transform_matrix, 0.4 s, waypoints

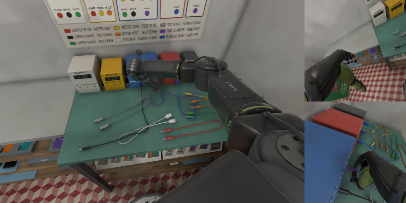R 593 -322 29, 38 -4 -92, -41 -90 -12, 4, tips 18 32 107, 20 57 111, 7 45 63, -10 43 56, -22 42 51. L 332 327 258, 0 0 -100, -100 0 0, 96, tips 15 12 123, 21 -106 124, 4 -106 125, -13 -107 122, -28 -104 102. Base. Head -29 49. Camera 90 -37 575, 57 -32 -76, -49 -87 0
right matrix: 0.831 -0.408 0.379 0.593 -0.425 -0.904 -0.043 -0.322 0.360 -0.125 -0.924 0.029; gripper: 0.004; thumb: 0.018 0.032 0.107; index: 0.020 0.057 0.111; middle: 0.007 0.045 0.063; ring: -0.010 0.043 0.056; little: -0.022 0.042 0.051
left matrix: 0.000 -1.000 -0.003 0.332 -1.000 0.001 -0.004 0.327 0.004 0.003 -1.000 0.258; gripper: 0.096; thumb: 0.015 0.012 0.123; index: 0.021 -0.106 0.124; middle: 0.004 -0.106 0.125; ring: -0.013 -0.107 0.122; little: -0.028 -0.104 0.102
base: 0.000 0.000 0.000
head: -0.510 0.864

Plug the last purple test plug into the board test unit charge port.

right matrix: 0.830 -0.407 0.382 0.597 -0.424 -0.905 -0.043 -0.323 0.363 -0.127 -0.923 0.029; gripper: 0.000; thumb: 0.021 0.048 0.098; index: 0.023 0.036 0.096; ring: -0.011 0.044 0.055; little: -0.021 0.041 0.051
left matrix: -0.001 -1.000 -0.002 0.332 -1.000 0.001 -0.005 0.327 0.005 0.002 -1.000 0.258
